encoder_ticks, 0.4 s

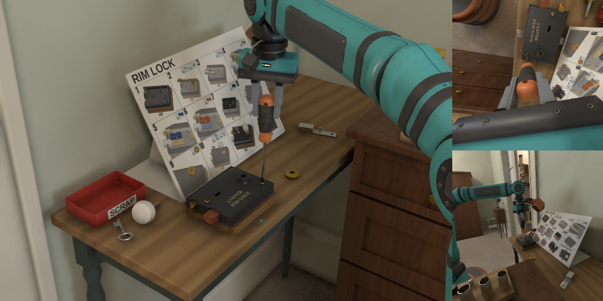R joints -1 6 82 0 91 39, 718 8 222, 0 0 -100, 62 79 0, 31. Base. Camera -200 497 725, 79 -35 -50, -40 -92 1
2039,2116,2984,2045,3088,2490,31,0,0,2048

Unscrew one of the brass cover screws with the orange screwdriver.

2036,2118,2983,2047,3087,1809,23,0,0,2048
